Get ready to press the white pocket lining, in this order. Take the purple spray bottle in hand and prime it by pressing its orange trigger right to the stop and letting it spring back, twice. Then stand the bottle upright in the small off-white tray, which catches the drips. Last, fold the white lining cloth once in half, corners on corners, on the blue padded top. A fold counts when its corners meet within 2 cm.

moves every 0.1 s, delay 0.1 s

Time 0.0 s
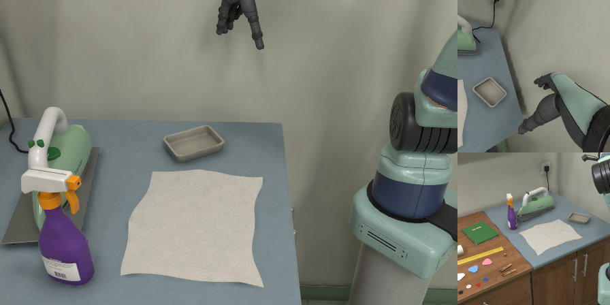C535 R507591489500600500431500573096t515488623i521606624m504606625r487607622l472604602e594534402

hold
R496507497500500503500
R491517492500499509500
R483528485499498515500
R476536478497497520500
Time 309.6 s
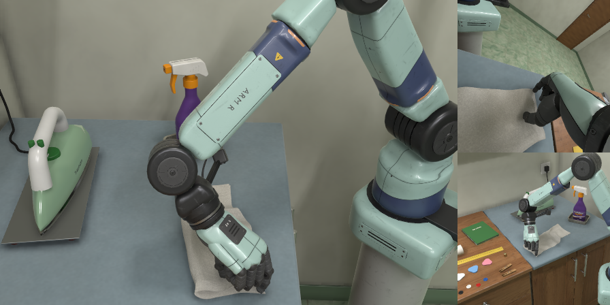C535 R507654379499600500590501456033t515514624i515581625m507543575r490540566l479539560e545543424

R500502500500500500500
R500501500
R500499500t499500500
R500494500
R500488500i500499500
R500478500
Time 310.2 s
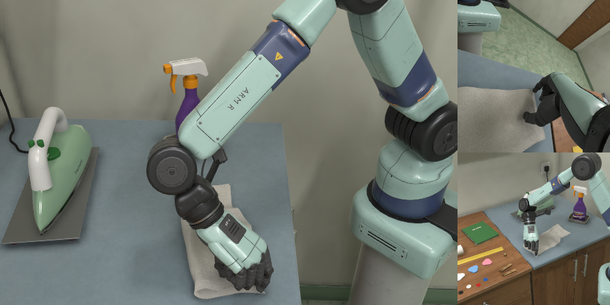C535 R507653379499600500590501456033t514514624i515580626m507543575r490540566l479539560e546542424

R500469500t501500500
R500459501
R500454503500502500500i500501500
R499458509500508500500
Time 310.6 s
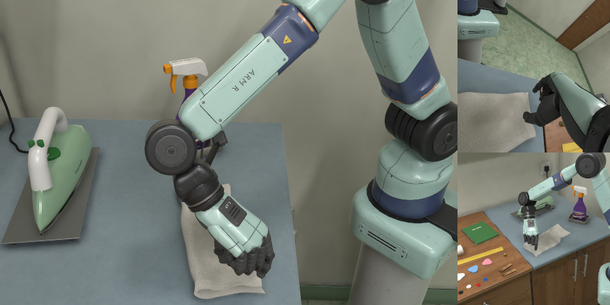C535 R507641380499600500590501456033t515514624i515580626m507543575r490540566l479539560e551538426

R499468516500515500500
R499481522500521500500
R498489524500523500500
R498494525500524499500
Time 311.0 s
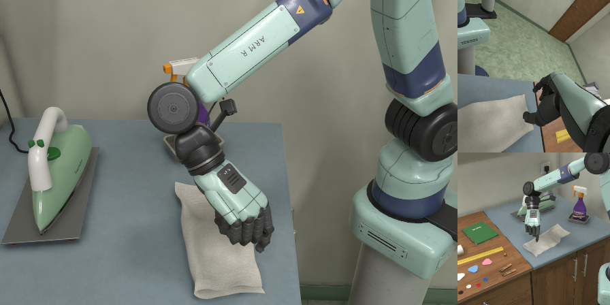C535 R507633386499600500580501439033t515514624i515581626m507543575r490540566l479539560e558533431

R498495525500524499500
R498496526500524500500
R498496526500524500500
R498496526500524500500
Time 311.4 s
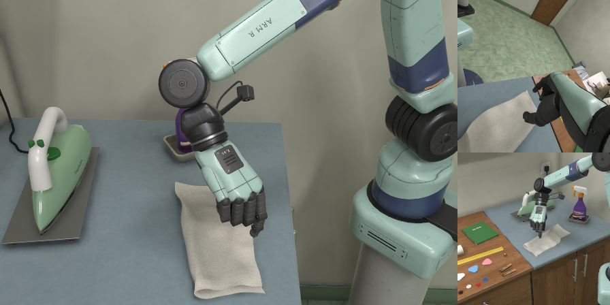C535 R506631394499600501561501420033t515514624i515581626m507543575r490540566l479539560e564530436

R499496525500524500500
R499496525500524500500
R498495525500524500500
R498495526500524500500
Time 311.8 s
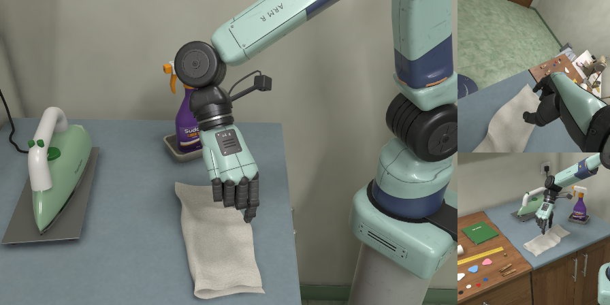C535 R506630401500600501540501408033t515514624i515581626m507543575r490540566l479539560e569528438

R498496526500524500500
R498496526500524500500
R498496525500524500500
R499496525499524500500
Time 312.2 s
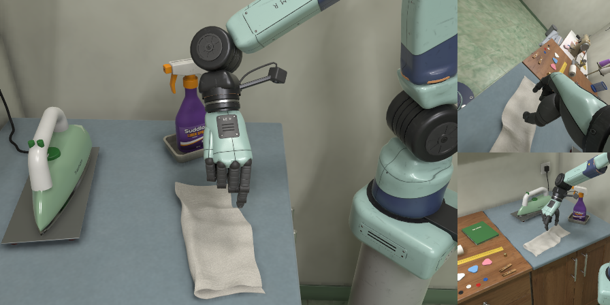C535 R505629410500600500511500401033t515514624i515581626m507543575r490540566l479539560e578526442

R499496525500524500500
R499496525500524500500
R498496524500523500500
R498496522500520500500
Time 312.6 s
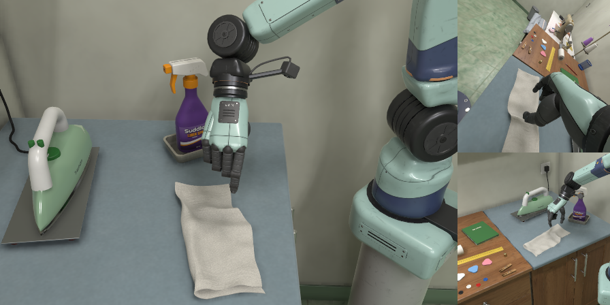C535 R504627418500600500484500401033t515514624i515581626m507543575r490540566l479539560e585524444

R499497517500516500500
R499498511500510500500
R500499506
hold
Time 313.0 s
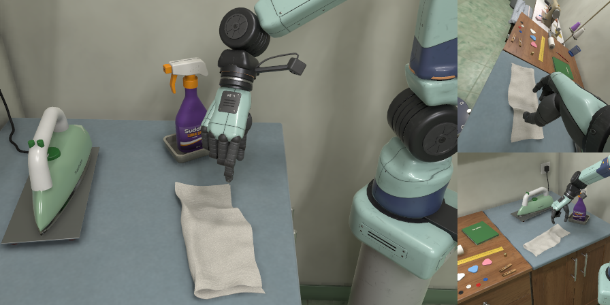C535 R504627423500600500470500405033t515514624i515581626m507543575r490540566l479539560e588524444

hold
R500500500
hold
R500498499t500488500i500512500
R500494498t500481501i500520500
R500490496t500481500
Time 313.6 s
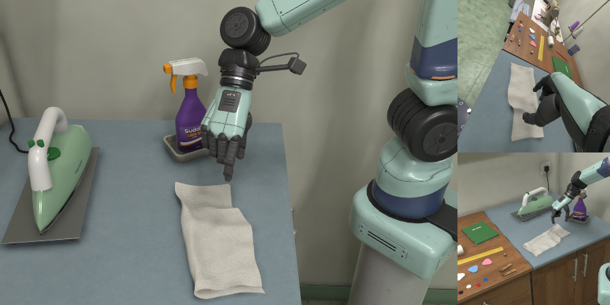C535 R504626423500600500470500405041t515509625i515587626m507543575r490540566l479539560e588524444

R499486494t500488499
R499483493
R499482493
R500482494
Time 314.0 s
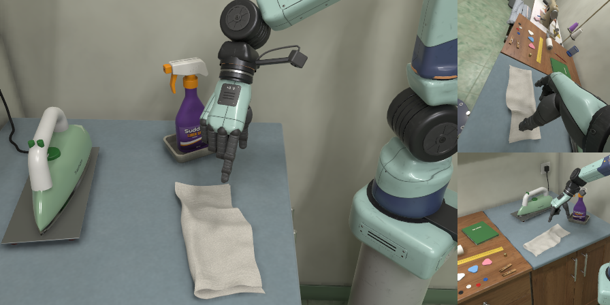C535 R504622421500600500470500405064t515493624i515601625m507543575r490540566l479539560e591524445

R500484495
R500488496
R500493497
hold
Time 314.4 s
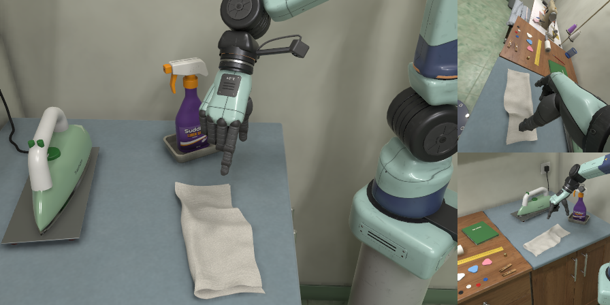C535 R504617419500600500470500405065t515492624i515601625m507543575r490540566l479539560e594523445

hold
R500500500
hold
hold
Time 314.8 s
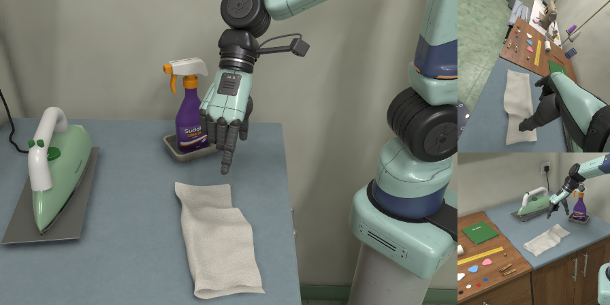C535 R504617419500600500470500405065t515492624i515601625m507543575r490540566l479539560e594523445

hold
hold
hold
hold
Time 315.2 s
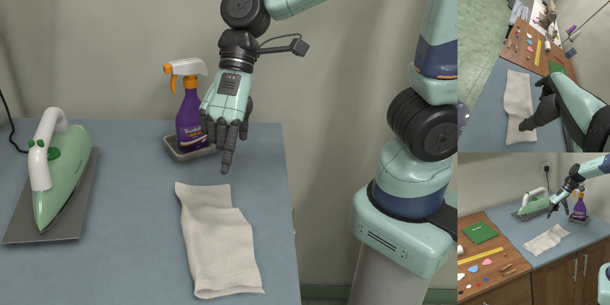C535 R504617419500600500470500405065t515492624i515601625m507543575r490540566l479539560e594523445

done
